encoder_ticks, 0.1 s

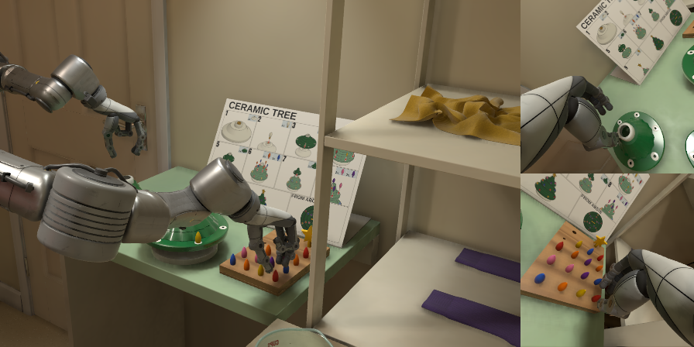R joints 49 69 -70 100 32 -48 60, 713 -397 63, 10 -15 -98, 99 8 9, 19, tips 16 33 134, 26 68 136, 7 68 135, -11 44 71. L joints 60 53 -65 124 38 -85 82, 626 146 152, 0 0 -100, -100 -1 0, 43, tips 14 -21 134, 26 -80 136, 7 -80 135, -11 -43 71. Torso joints 822. Base. Camera 86 -1229 655, 54 76 -36, 82 -57 2
2609,2830,1257,3188,2416,1506,2728,19,16,33,134,26,68,136,7,68,135,-11,44,71,2727,2652,1303,3460,2485,1078,2984,43,14,-21,134,26,-80,136,7,-80,135,-11,-43,71,822,0,0,2048

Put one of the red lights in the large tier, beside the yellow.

2596,2816,1256,3167,2403,1523,2725,19,16,33,134,26,68,136,7,68,135,-11,44,70,2727,2652,1303,3460,2485,1078,2984,43,13,-21,134,26,-81,135,7,-80,135,-11,-44,71,822,0,0,2048
